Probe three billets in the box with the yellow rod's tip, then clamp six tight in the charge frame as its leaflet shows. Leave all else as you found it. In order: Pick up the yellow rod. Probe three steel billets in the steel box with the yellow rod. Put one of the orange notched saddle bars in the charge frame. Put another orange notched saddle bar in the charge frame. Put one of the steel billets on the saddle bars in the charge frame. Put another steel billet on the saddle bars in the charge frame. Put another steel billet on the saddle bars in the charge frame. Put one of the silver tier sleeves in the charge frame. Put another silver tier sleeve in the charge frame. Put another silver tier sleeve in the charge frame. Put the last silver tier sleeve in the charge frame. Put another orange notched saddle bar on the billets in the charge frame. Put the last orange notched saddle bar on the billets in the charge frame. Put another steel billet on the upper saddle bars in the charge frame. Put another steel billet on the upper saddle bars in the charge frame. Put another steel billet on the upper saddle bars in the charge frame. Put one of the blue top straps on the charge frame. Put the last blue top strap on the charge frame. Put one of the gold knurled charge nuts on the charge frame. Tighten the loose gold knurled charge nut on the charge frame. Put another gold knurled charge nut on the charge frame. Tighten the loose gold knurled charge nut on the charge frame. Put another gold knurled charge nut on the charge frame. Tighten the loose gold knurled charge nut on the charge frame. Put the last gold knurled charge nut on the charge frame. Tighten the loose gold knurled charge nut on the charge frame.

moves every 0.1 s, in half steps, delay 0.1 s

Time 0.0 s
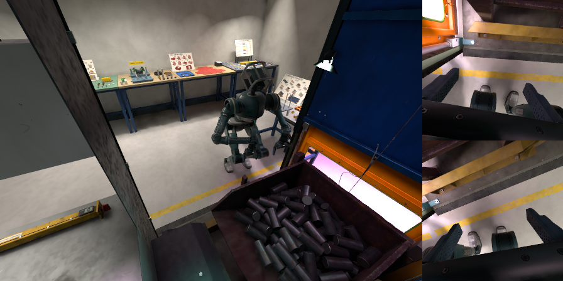C536 R587742514500600500404500470110e513695530 L658743537499600500404499471110e691716599

hold
R488476495496500499500
R472438489490500496500
R459408483484500494500
R453396481481500494500
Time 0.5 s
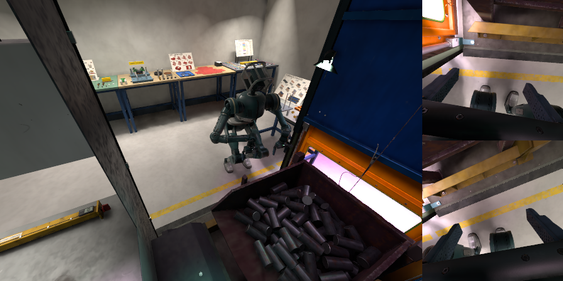C536 R583733513502600495404500470110e510693530 L658743537499600500404499471110e691716599

R452394479480500496500
R452392479480500496500
R450390478483500496500e449428504
R452392479483502496500e448422508
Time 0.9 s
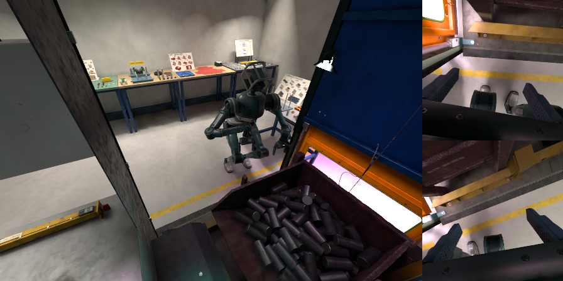C536 R573711509506598480405500470110e500682531 L658743537499600500404499471110e691716599

R452392479481502494500
R450392481481500494500
R449392480481500494500
R452390479481500494500
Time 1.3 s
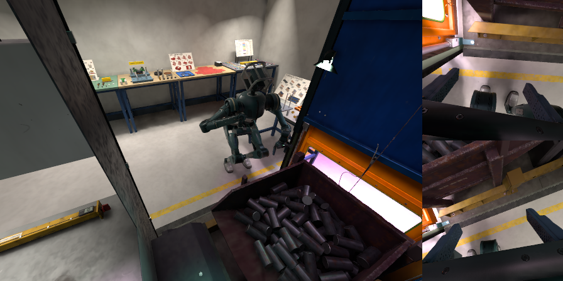C536 R561684504511593465404500471110e487665536 L658743537499600500404499471110e691716599

R458402482483500496500
R463418484484500497500
R475448489
R488476495
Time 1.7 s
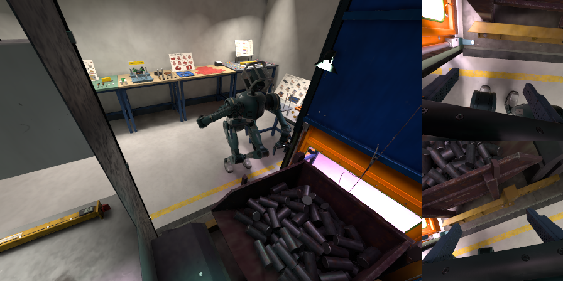C536 R553667501514589456404500471110e483659539 L658743537499600500404499471110e691716599

hold
hold
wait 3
R500500500498500499500 B500498500
B501495500
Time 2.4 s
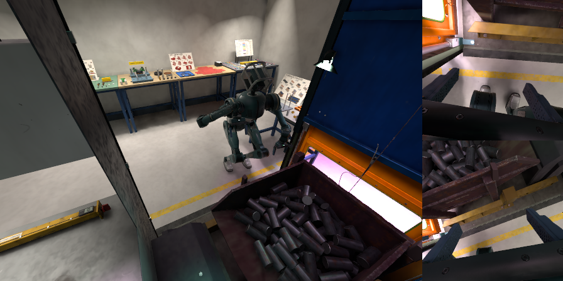C536 R553666501513589456404500471110e483659539 L658743537499600500404499471110e691716599

B501491500
B501487500
B502484500
B502481500
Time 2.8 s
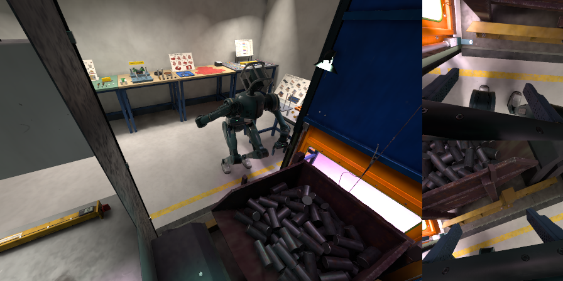C536 R549666499514588455404500471110e478659537 L654743535499600500404499471110e686716597

B502478499
B503475499
B503472500
B503470500
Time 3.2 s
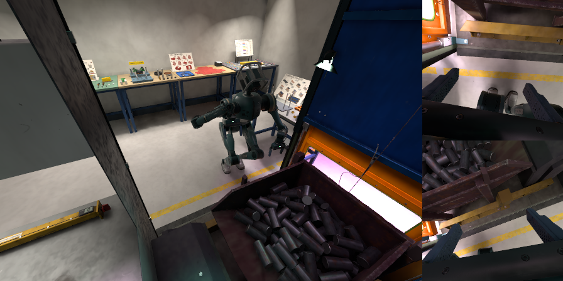C536 R540666495514588455404500471110e469659533 L645743531499600500404499471110e676716593

B503467500
B504465499
B504464499
B504463499
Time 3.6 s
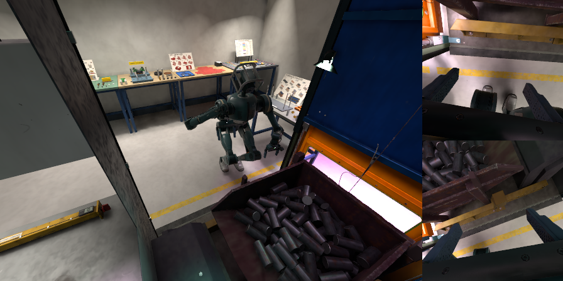C536 R528666490514588455404500471110e459659529 L633743527499600500404499471110e666716589

B504462500
B505461500
B505460500
B505460499
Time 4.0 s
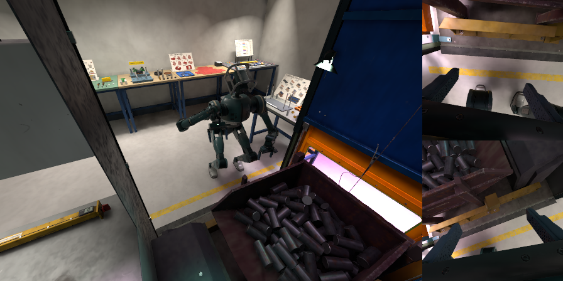C536 R511666483514588455404500471110e440659521 L616743519499600500404499471110e647716580

B504460499
B504461499
B504462500
B504463500
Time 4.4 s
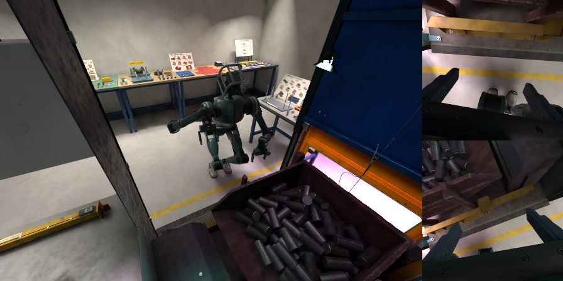C536 R497666477514588455404500471110e428659516 L602743513499600500404499472110e635716575

B504464500
B504466499
B503469499
B503471500
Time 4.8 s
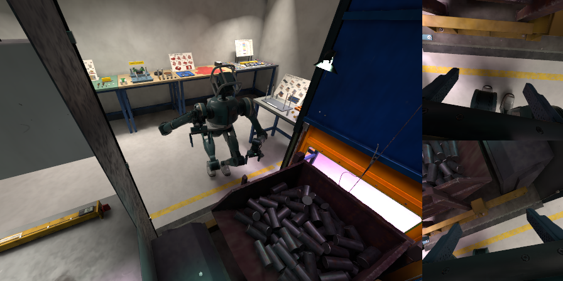C536 R481666471514588455404500471110e410659509 L586743506499600500404499472110e618716568

R500500500 B503473500
B503476500
B502479499
B502482500
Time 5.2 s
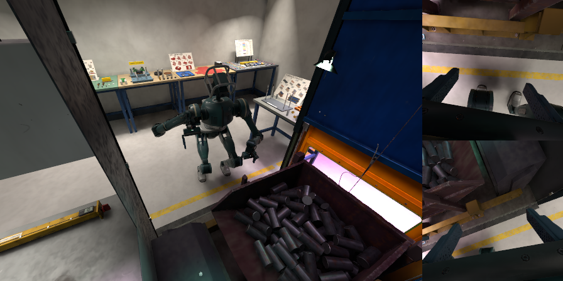C536 R471667466514588455404500471110e400659505 L576743502499600500404499472110e608716564

B502485500
B501489500
B501493500
B500496500
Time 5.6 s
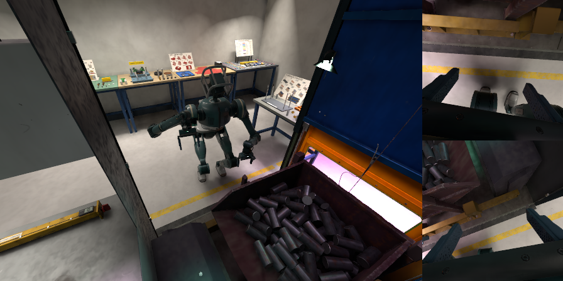C536 R465667464514588455404500472110e396659503 L570743500499600500404499472110e604716562

hold
hold
hold
hold
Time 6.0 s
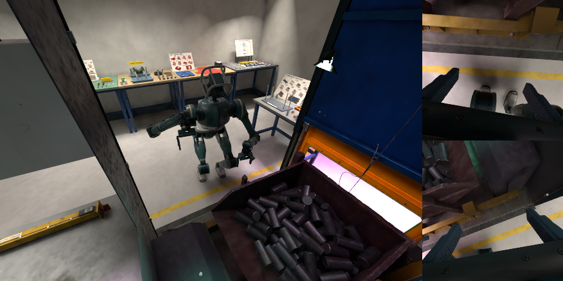C536 R465666464514588455404500472110e395659503 L570743500499600500404499472110e603716562

hold
L532474491490508499500e547470504
L564448484479516497500e593434512
L581430483474522496500e609410523
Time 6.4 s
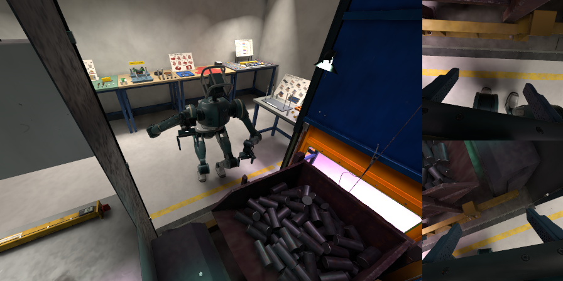C536 R465667464514588455404500472110e395659503 L576738498500600492403499477110e613710563

L580426484473524498500e599404533
L574422485474526499500e575418539
L566422488476528500500e556436546
L553420493476530500500
